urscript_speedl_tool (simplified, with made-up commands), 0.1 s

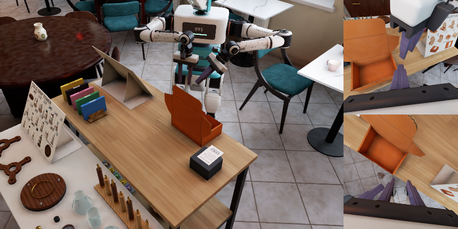R 78 911 1379, -1 100 -2, -92 0 39, 42. L 154 914 1379, -67 73 -15, -42 -21 88, 0. Base. Camera 1943, 0 64 77, 100 -1 0

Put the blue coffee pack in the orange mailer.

right: speedl(in_tool([0.124, 0.280, -0.007, -0.02, 0.08, 0.32]), a=5)
right: rq_move(171)
left: speedl(in_tool([0.255, 0.050, -0.137, 0.00, -0.43, -0.76]), a=5)
left: rq_move(175)
set_base([0.000, 0.000, 0.00])
